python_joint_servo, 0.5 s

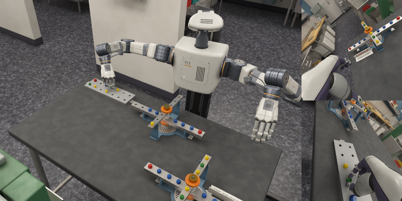R joints 119 117 -100 121 109 -79 -35, 323 -449 32, 1 1 -100, 74 67 2, 2, tips 14 34 125, 16 59 125, 7 43 69, -10 40 61, -21 40 56. L joints 96 64 -58 95 78 -95 27, 557 383 212, 0 0 -100, -100 0 0, 96, tips 15 12 123, 21 -106 124, 4 -106 125, -13 -107 122, -28 -104 102. Torso joints 544. Base. Camera 1465 308 971, -73 -32 -61, -41 91 2
right.servo_j([2.085, 2.046, -1.753, 2.115, 1.908, -1.387, -0.618])
right.gripper.move(0.002)
right.move_thumb(0.014, 0.034, 0.125)
right.move_index(0.016, 0.059, 0.125)
right.move_middle(0.007, 0.043, 0.069)
right.move_ring(-0.010, 0.040, 0.061)
right.move_little(-0.021, 0.040, 0.056)
left.servo_j([1.681, 1.122, -1.017, 1.659, 1.353, -1.651, 0.465])
left.gripper.move(0.096)
left.move_thumb(0.015, 0.012, 0.123)
left.move_index(0.021, -0.106, 0.124)
left.move_middle(0.004, -0.106, 0.125)
left.move_ring(-0.013, -0.107, 0.122)
left.move_little(-0.028, -0.104, 0.102)
torso.move(0.544)
base.move(0.000, 0.000, 0.000)

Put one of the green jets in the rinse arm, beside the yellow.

right.servo_j([2.091, 1.961, -1.670, 2.116, 1.958, -1.428, -0.535])
right.gripper.move(0.000)
right.move_thumb(0.016, 0.042, 0.122)
right.move_index(0.016, 0.051, 0.123)
right.move_middle(0.007, 0.045, 0.064)
right.move_ring(-0.009, 0.041, 0.058)
right.move_little(-0.021, 0.040, 0.053)
left.servo_j([1.680, 1.121, -1.018, 1.658, 1.353, -1.650, 0.464])
